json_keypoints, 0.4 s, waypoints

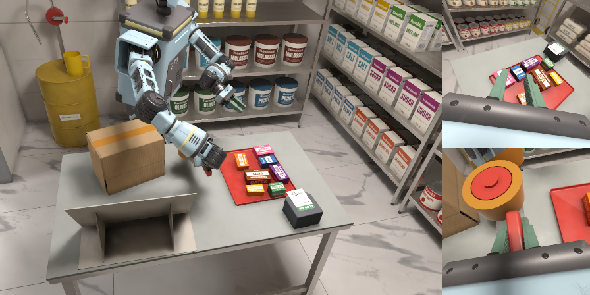R 351 -418 129, -45 62 -64, 80 60 1, 22. L 461 -144 254, 87 -16 -47, -19 -98 -2, 31. Base. Camera 681 -1559 1124, -16 77 -61, 96 26 6
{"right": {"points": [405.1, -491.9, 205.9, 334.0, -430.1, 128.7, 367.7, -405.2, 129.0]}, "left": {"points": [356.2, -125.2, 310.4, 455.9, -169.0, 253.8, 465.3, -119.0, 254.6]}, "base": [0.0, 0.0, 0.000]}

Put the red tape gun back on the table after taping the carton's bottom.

{"right": {"points": [403.9, -491.1, 118.9, 343.1, -422.8, 40.5, 359.3, -411.1, 40.7]}, "left": {"points": [356.3, -125.1, 310.3, 456.0, -168.9, 253.8, 465.4, -118.9, 254.6]}, "base": [-0.1, 0.1, 0.000]}
